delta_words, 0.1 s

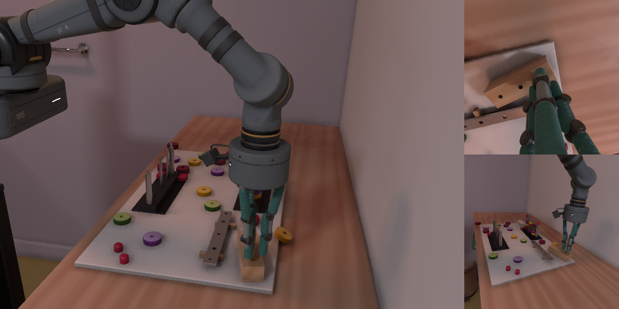R 53 429 618, 0 100 0, 34 0 -94, 18. Base. Camera 504, 1 38 93, 100 -3 0

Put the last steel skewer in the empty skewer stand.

R left 1 down 3 tipaway 0 B500500500
